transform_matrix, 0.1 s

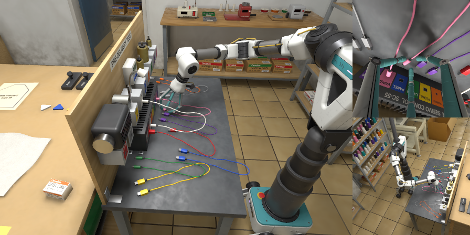R 650 -299 22, 38 -5 -92, 12 99 0, 34, tips 0 -24 200, 20 11 199, -20 11 199. Base. Camera 561 629 740, 3 -77 -64, -100 -4 1
matrix: -0.917 0.122 0.381 0.650 0.112 0.993 -0.047 -0.299 -0.384 -0.001 -0.923 0.022; gripper: 0.034; thumb: 0.000 -0.024 0.200; index: 0.020 0.011 0.199; middle: -0.020 0.011 0.199
base: 0.000 0.000 0.000

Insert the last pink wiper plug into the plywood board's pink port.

matrix: -0.916 0.120 0.382 0.650 0.111 0.993 -0.047 -0.299 -0.384 -0.001 -0.923 0.013; thumb: 0.000 -0.023 0.199
